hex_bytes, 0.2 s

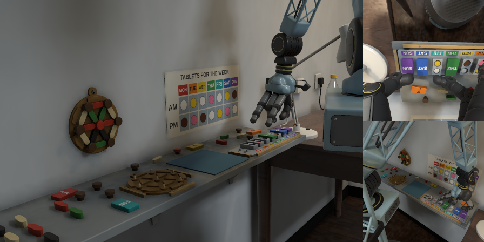R 351 273 1358, -9 99 6, -68 -2 -73, 41, tips 0 -34 158, 30 124 157, 0 31 160, -30 125 157. Camera 340, -1 19 98, 100 4 0

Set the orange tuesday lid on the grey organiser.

7FB8017BD800800800B9C800800800800800800800800800800800800
